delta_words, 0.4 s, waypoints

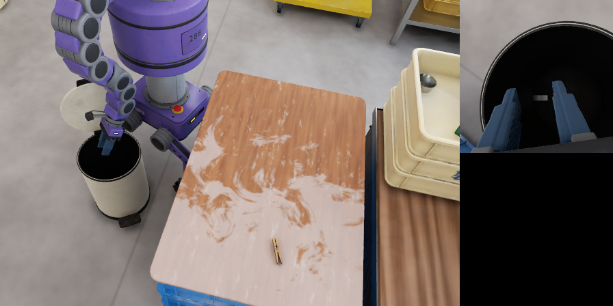R -404 1196 850, -38 85 -36, -50 14 86, 36. Base. Camera 1607, 5 81 58, 100 -6 0

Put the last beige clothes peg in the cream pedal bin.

R right 26 up 100 near 102 tipaway 4 ccw 10 B500500500
